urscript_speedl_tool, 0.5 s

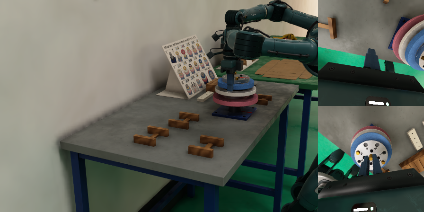R 311 399 1748, 0 100 0, -51 0 86, 11. L 274 449 1569, -1 100 -1, 48 1 88, 0. Base. Camera 620, -1 31 95, 100 3 0

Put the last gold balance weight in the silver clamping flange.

speedl(in_tool([0.046, -0.016, 0.031, 0.00, 0.01, -0.07]), a=5) # right
rq_move(255) # right
speedl(in_tool([0.000, 0.000, 0.000, 0.00, 0.00, 0.00]), a=5) # left
rq_move(255) # left
set_base([0.000, 0.000, 0.000])
